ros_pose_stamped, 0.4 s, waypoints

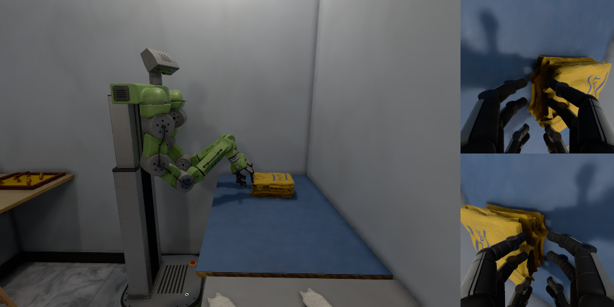R 504 45 82, 50 7 -86, -86 6 -50, 32, tips 18 -24 146, 18 24 147, -18 24 147, -18 -24 146. L 510 156 81, 49 -14 -86, 86 -6 50, 32, tips 19 24 146, 18 -24 147, -18 -24 147, -18 25 147. Base. Camera 378 -1220 563, 2 97 -24, 100 -2 -1
right_pose: {position: {x: 0.5035, y: 0.0448, z: 0.0825}, orientation: {x: -0.668, y: 0.696, z: -0.155, w: 0.214}}
right_gripper: {position: 0.0318}
right_thumb: {thumb_x: 0.0184, thumb_y: -0.0239, thumb_z: 0.1464}
right_index: {index_x: 0.0184, index_y: 0.0239, index_z: 0.1466}
right_middle: {middle_x: -0.0184, middle_y: 0.0239, middle_z: 0.1466}
right_ring: {ring_x: -0.0184, ring_y: -0.0245, ring_z: 0.1463}
left_pose: {position: {x: 0.5102, y: 0.1564, z: 0.0810}, orientation: {x: 0.714, y: 0.648, z: 0.141, w: 0.224}}
left_gripper: {position: 0.0322}
left_thumb: {thumb_x: 0.0186, thumb_y: 0.0243, thumb_z: 0.1464}
left_index: {index_x: 0.0184, index_y: -0.0239, index_z: 0.1469}
left_middle: {middle_x: -0.0184, middle_y: -0.0245, middle_z: 0.1466}
left_ring: {ring_x: -0.0184, ring_y: 0.0245, ring_z: 0.1467}
base: {forward: 0.0000, left: 0.0000, turn_left: 0.000}

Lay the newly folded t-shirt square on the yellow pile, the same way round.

right_pose: {position: {x: 0.4845, y: 0.0462, z: 0.0867}, orientation: {x: -0.668, y: 0.696, z: -0.155, w: 0.214}}
right_gripper: {position: 0.0326}
right_thumb: {thumb_x: 0.0184, thumb_y: -0.0247, thumb_z: 0.1464}
right_index: {index_x: 0.0184, index_y: 0.0243, index_z: 0.1467}
right_middle: {middle_x: -0.0184, middle_y: 0.0246, middle_z: 0.1464}
right_ring: {ring_x: -0.0184, ring_y: -0.0247, ring_z: 0.1462}
left_pose: {position: {x: 0.4909, y: 0.1575, z: 0.0852}, orientation: {x: 0.714, y: 0.648, z: 0.141, w: 0.224}}
left_gripper: {position: 0.0320}
left_thumb: {thumb_x: 0.0186, thumb_y: 0.0245, thumb_z: 0.1468}
left_index: {index_x: 0.0184, index_y: -0.0242, index_z: 0.1469}
left_middle: {middle_x: -0.0184, middle_y: -0.0246, middle_z: 0.1470}
left_ring: {ring_x: -0.0184, ring_y: 0.0245, ring_z: 0.1468}
base: {forward: 0.0000, left: -0.0001, turn_left: 0.000}
